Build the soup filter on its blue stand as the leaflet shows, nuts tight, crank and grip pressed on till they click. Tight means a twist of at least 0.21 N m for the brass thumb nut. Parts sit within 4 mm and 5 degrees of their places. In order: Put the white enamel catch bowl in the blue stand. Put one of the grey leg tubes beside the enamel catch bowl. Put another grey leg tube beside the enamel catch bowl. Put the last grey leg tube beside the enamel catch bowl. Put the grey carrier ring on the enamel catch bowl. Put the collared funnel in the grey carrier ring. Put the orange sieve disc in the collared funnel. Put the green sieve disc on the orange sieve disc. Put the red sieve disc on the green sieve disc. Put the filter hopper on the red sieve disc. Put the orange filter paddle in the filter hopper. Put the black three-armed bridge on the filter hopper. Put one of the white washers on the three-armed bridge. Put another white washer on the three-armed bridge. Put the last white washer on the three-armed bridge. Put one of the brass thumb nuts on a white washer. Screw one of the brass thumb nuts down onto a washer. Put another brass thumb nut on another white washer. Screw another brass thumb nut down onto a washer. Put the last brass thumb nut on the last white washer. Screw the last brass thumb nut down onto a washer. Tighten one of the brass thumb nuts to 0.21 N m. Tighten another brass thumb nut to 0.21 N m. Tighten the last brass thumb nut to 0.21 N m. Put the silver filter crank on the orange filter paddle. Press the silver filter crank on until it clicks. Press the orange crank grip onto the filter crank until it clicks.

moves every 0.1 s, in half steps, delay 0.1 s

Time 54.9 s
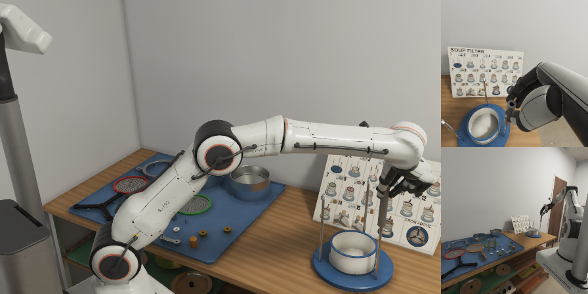C525 R608680543477591536583500555013t521549676i534584678m509583678r486561580l469559572e495615492

R496592500
R496592500
R494588500
R494582500500500500500
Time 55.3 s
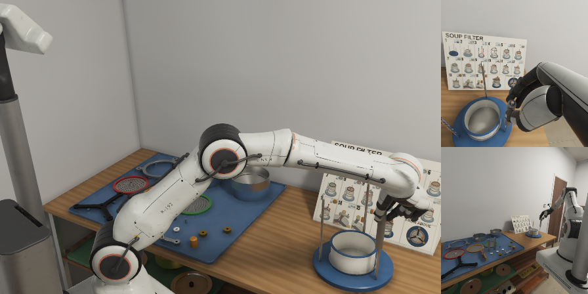C525 R608698543477590536583500555013t521550676i534584678m509583678r486561580l469559572e497617492

R494576500
R496566500
R496560500
R496550500
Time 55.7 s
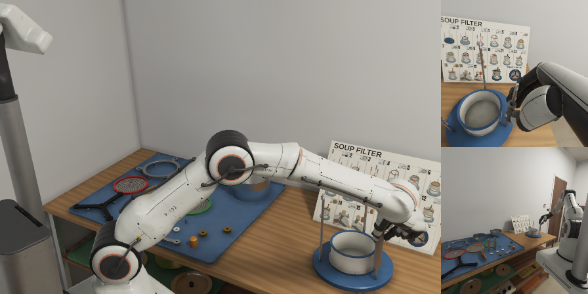C525 R608715543477591535583500555013t521550676i534584678m509583678r486561580l469559572e501622492

R496542500
R496532500
R496526500
R496518500
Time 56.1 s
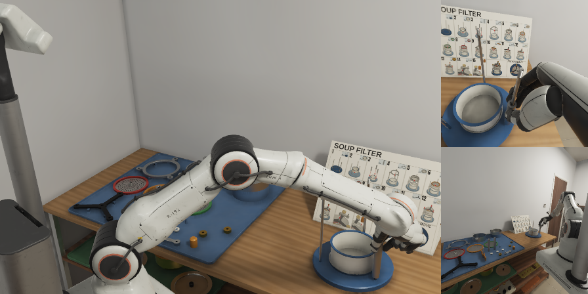C525 R608723543477591535583500555013t521550676i534584678m509584678r486561580l469559572e503624492

R496510500
R496504500
hold
Ri498491497m500491497
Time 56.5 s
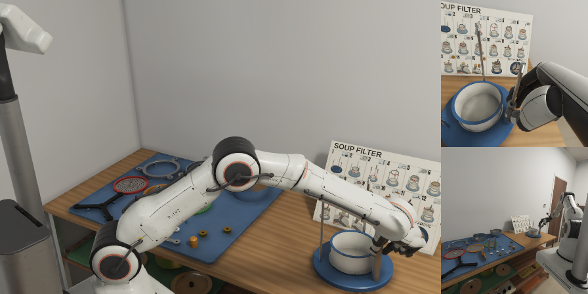C525 R608725543477591535583500555013t521550676i534584678m509584678r486561580l469559572e504625492

hold
R498496499500500500500
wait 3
R496498500t502512497i498493498m500493497
Rt501505499i499497499m500497499
Rt500499500i500501500m500501500
hold
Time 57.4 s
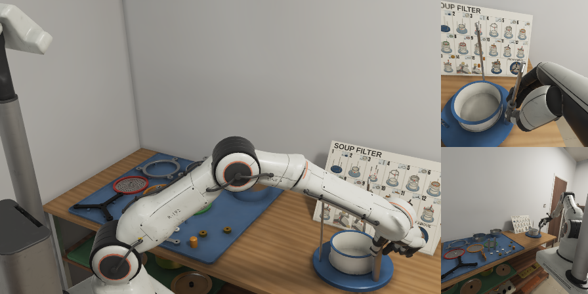C525 R608725543477591535584499555014t521549677i534585678m509584678r486561580l469559572e504625492

Rt500498500i500501500m500502500
Rt500498500i500502500m500503500
Rt500496500i500504500m500505500r500500501l500500501
Rt500492500i500508500m500510500r500498506l500499502
Ri500505500m500508500r500498505l500497507
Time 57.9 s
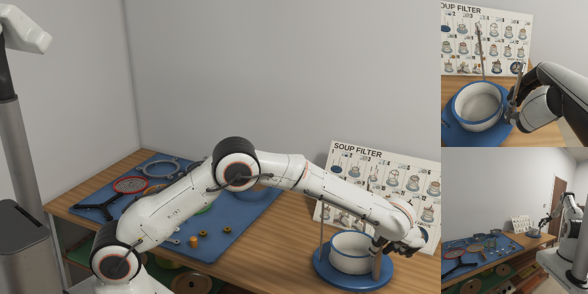C525 R608725543477591535584500555026t521544677i534591678m509591678r486560582l469559573e504625492

Rm500503500r500498509l500498505
Rr500498507l502497505
Rr500499507l502498504
Rr500500503
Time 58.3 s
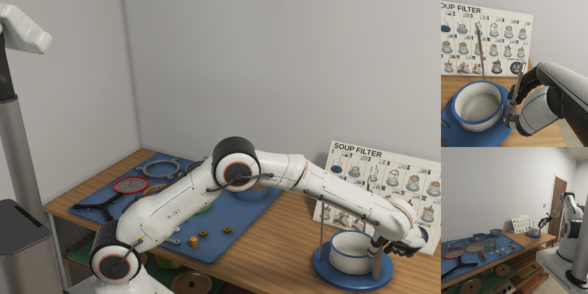C525 R608725543477591535583500555033t521539676i534593678m509594678r486557592l470555581e504626492

R498494499r500500502l500500502
R499490497l500501502
R500484496500498500500
R501478492l500501502
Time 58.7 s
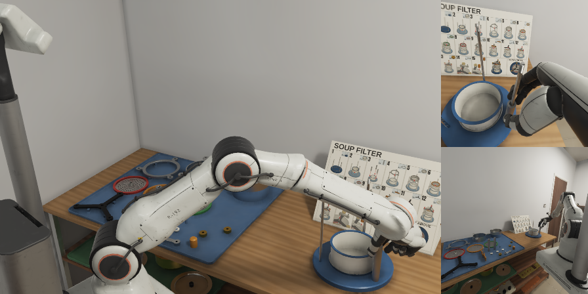C525 R608724542477591535583500555033t521539676i534593678m509594678r486557594l470555584e504625492

R505468489
R506458485
R508458486
R505466487
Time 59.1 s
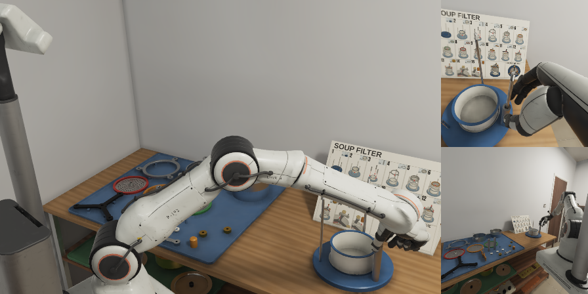C525 R610716539477591535583500556033t521539676i534593678m509594678r486557594l469556585e503624491

R503480493
hold
hold
hold
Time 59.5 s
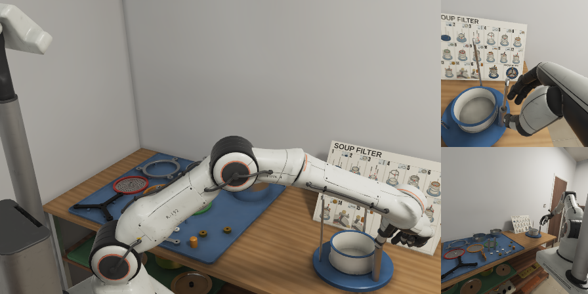C525 R611714538477591535583500556033t521539676i534593678m509594678r486557594l469556585e503624490

R496476498
R496454498
R498428499500498500500
R497410501500496500500
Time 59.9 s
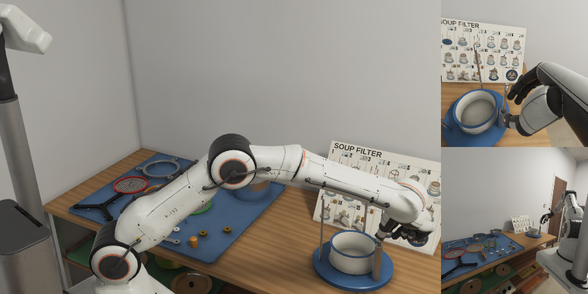C525 R611705538476590535583500556033t521539676i534593678m509594678r486557594l469556585e501622490

R497388501500496500500
R493380506500496500500
R479378519500494500500
R458390537499492502500
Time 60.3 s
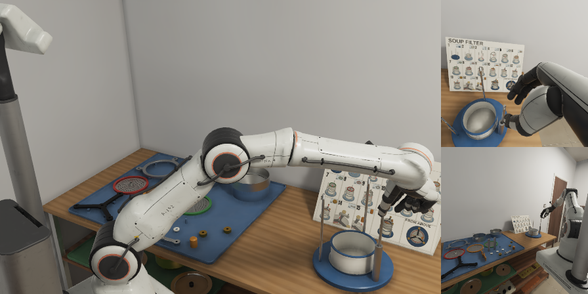C525 R609681540476591535581499559033t521539677i534593678m509594678r486557594l469556585e497617491

R436418560499486502500
R422452578500478500500
R411480588500476500500
R407496591499476502500
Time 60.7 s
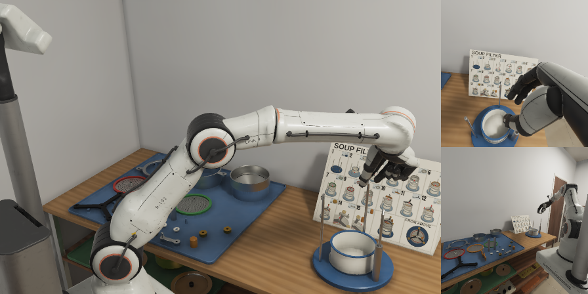C525 R594669555472591531573499569033t521539677i534593678m509594678r486557594l469556585e488610495

R405504590501478503500
R406506588501480503500
R407506587500482500500
R405506590500480500500
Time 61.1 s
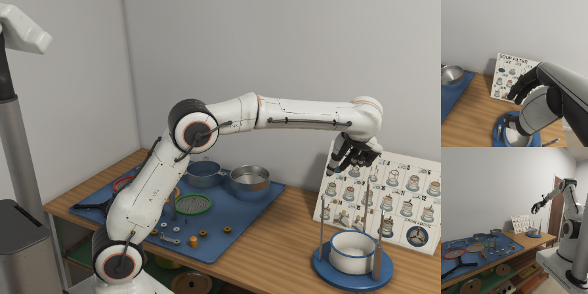C525 R574670574467591526562500579033t521539677i534593678m509594678r486557594l469556585e479604501

R406508588502480501500
R409510583502482501500
R405514577501482503500
R401518575501482503500
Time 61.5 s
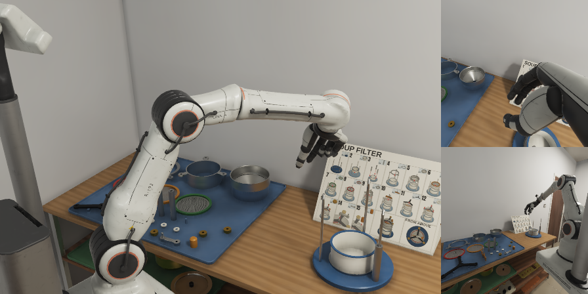C525 R556673591464591521551500586033t521539677i534593678m509594678r486557594l469556585e473601505

R400526568502484501500
R397530565500484500500
R396534556500482500500
R396540551502482501500
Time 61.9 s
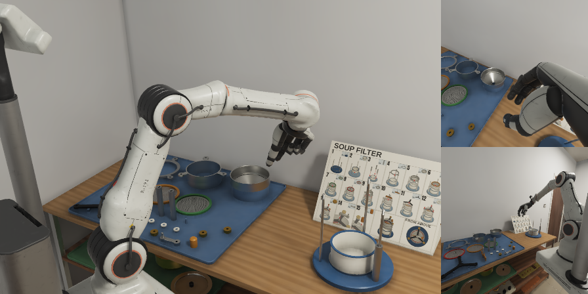C525 R534679606462591516540501592033t521539677i534593678m509594678r486557594l469556585e466598508

R393544548502484501500
R393544544502484501500
R393544544502484501500
R393546544502484501500
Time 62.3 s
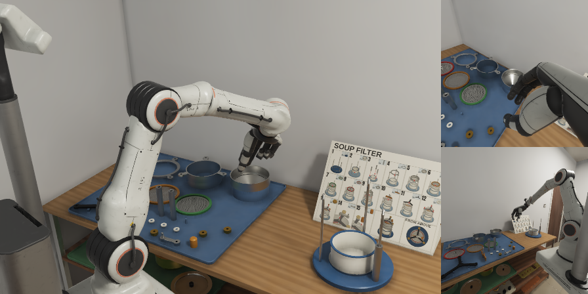C525 R507690618460591511526500597033t521539677i534593678m509594678r486557594l469556585e458597512

R395546543502486501500
R395546543502486501500
R395546543502486501500
R395546543502484501500
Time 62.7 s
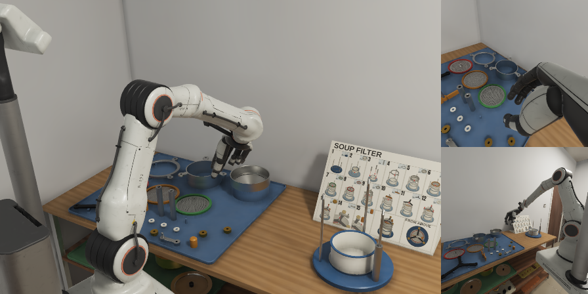C525 R484701628459591506514500599033t521539677i534593678m509594678r486557594l469556585e454597517

R398544541502486501500
R403542539502486501500
R416536534502488501500
R431528530502490501500
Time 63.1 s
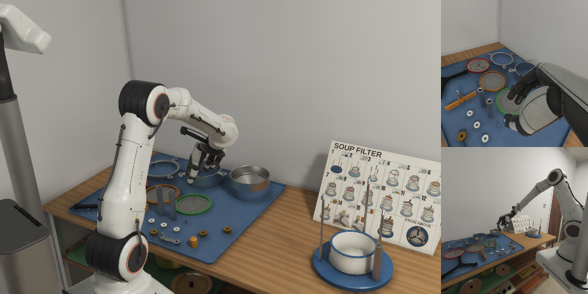C525 R465709636458591501504501600033t521539677i534593678m509594678r486557594l469556585e452599523

R443526526
R455522524
R466516518
R477510514
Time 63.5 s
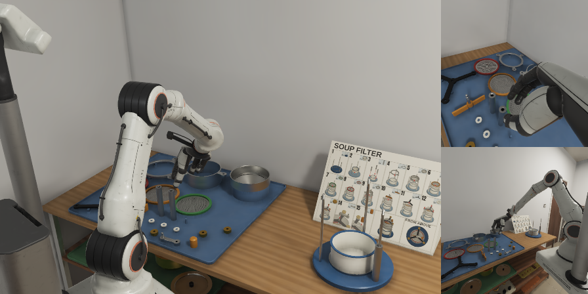C525 R453715642458591499500501600033t521539677i534593678m509594678r486557594l469556585e450601529

R489504506
R496500500502500501500
hold
hold
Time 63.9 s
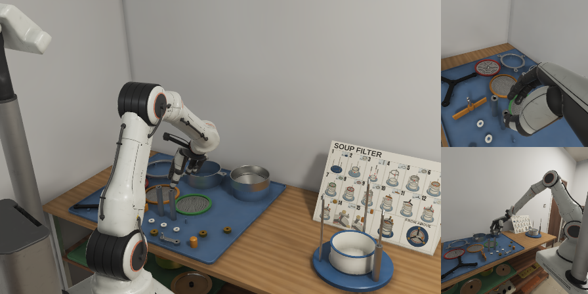C525 R450716643458591500501500600033t521539677i534593678m509594678r486557594l469556585e450602530

hold
hold
R503498497
R504498495
hold
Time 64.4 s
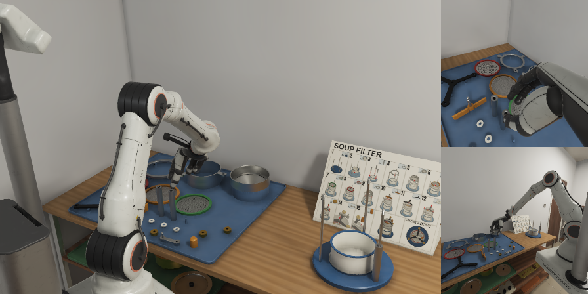C525 R451716643458591500501500600033t521539677i534593678m509594678r486557594l469556585e450602530

hold
hold
R493508497
R488520497
R486534498
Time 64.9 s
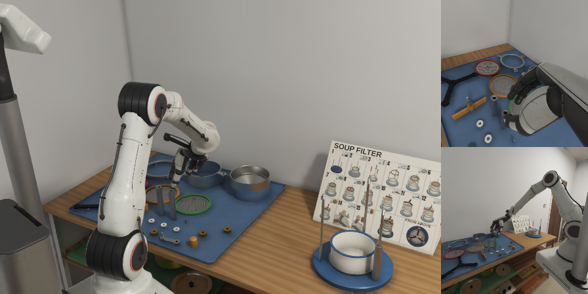C525 R450718643458591500501500600033t521539677i534593678m509594678r486557594l469556585e450603531

R487538499
R493538497
R500530496
R502520496
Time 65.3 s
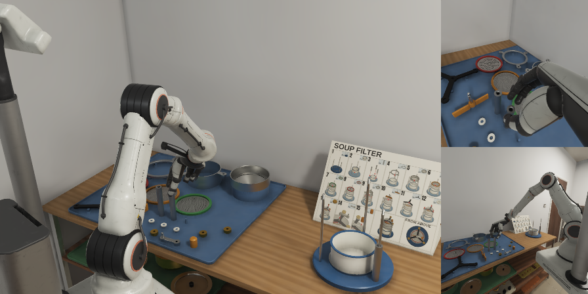C525 R448726643458591500500500600033t521539677i534593678m509594678r486557594l469556585e451605535

R499514497
R499504497
hold
hold
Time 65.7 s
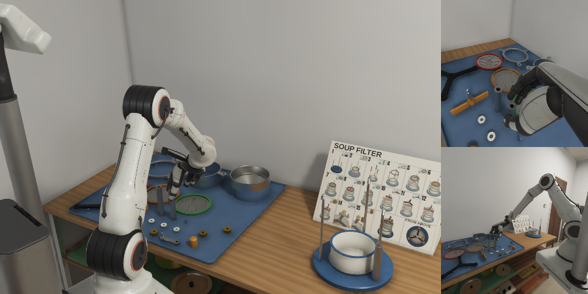C525 R448729643458591500501500600033t521539677i534593678m509594678r486557594l469556585e451606536

Rt500505500i500494500m500495500
R501498498
Rt500505500i499494500m500495500
Rt500504500i499494500m500495500
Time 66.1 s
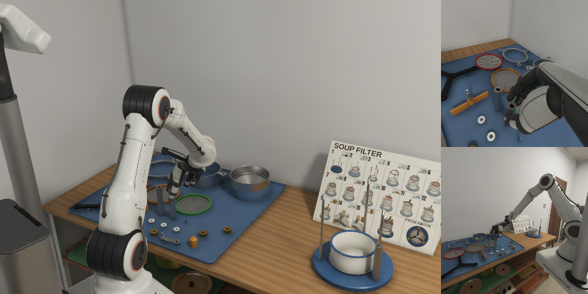C525 R448729643458591500501500600023t521544677i534587678m509589678r486557594l469556585e451606536

Rt500504500i500494500m500495500
Rt500504500i500494500m500495500
Rt500499500m500495500
Rt500503499i500497499m500499499
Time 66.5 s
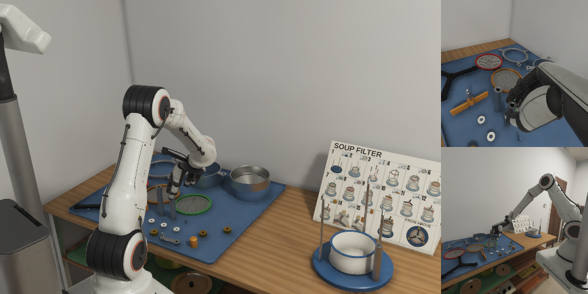C525 R448729643458591500501500600016t521546677i534582679m509583678r486557594l469556585e451606536

Rt501510497i499496498m500498498r500500498l501500498
Rt501516496i499494498m500496498r500500496l501501496
Rt502516495i498493497m499494497r500500496
Ri498492497m499493497r500500496l501501496
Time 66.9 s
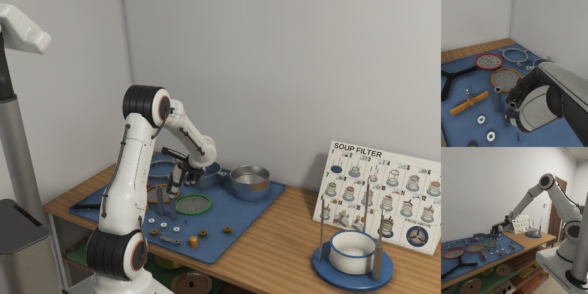C525 R448729643458591500501500600013t521548676i534581678m509583678r486557590l470556581e451606536

Rt502514496r500500496l501501497
Ri499491497r500500496l501501497
Rt501514496r500501496l500501497
R499494497
